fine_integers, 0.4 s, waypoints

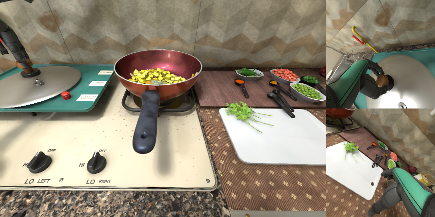R 390 -451 105, 0 0 -100, 100 0 0, 96, tips 15 -12 123, 21 106 124, 4 106 125, -13 107 122, -28 104 102. L 648 449 136, 0 1 -100, -75 -66 0, 31, tips 16 -24 124, 24 -69 125, 6 -70 125, -10 -41 58, -21 -40 53. Base. Head 0 24. Camera 217 0 305, 76 0 -65, 0 -100 0
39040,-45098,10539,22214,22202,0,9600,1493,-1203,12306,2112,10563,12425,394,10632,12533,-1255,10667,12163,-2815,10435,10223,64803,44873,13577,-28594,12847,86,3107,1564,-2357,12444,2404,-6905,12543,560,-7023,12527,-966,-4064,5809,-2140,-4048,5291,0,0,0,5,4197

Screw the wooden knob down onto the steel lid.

39038,-45113,10529,22216,22204,0,9600,1492,-1200,12307,2112,10562,12425,393,10631,12533,-1256,10666,12164,-2815,10434,10224,64796,44854,13100,-28506,13054,155,1629,1966,-6298,10757,2126,-4797,11845,524,-4930,11635,-970,-4147,5692,-2126,-4105,5158,1,-6,-2,2,4197
